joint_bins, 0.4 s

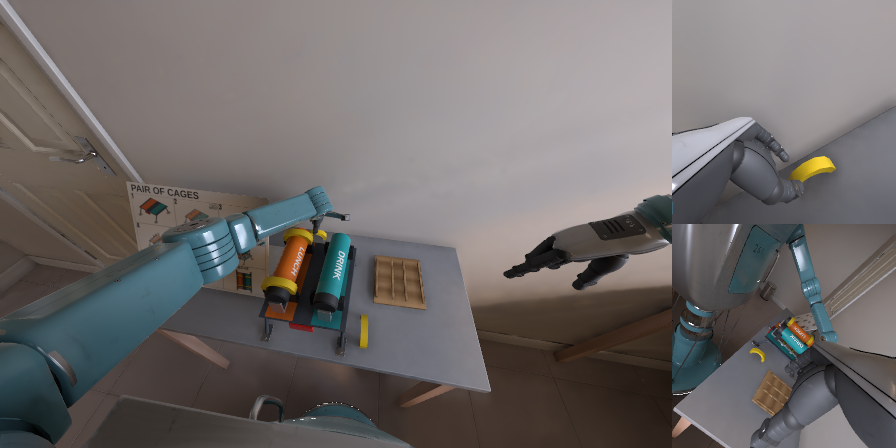R joints 45 74 -29 112 113 -84 -54, 371 -312 1081, 0 0 -100, 6 100 0, 63, tips 15 -6 125, 15 100 126, 6 44 74. L joints 66 9 -77 45 26 -63 64, 646 160 846, -4 13 -99, -96 -28 0, 19, tips 15 -23 125, 15 -70 125, 6 -43 74. Torso joints 361. Base. Head 8 47. Camera 130 11 1418, 68 10 -73, 14 -99 0

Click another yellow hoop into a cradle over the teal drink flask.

128 128 128 128 128 128 128 167 128 128 128 128 128 128 128 128 128 123 117 128 103 125 144 126 33 128 122 127 129 133 127 128 128 128 128 128 128 128 128 128
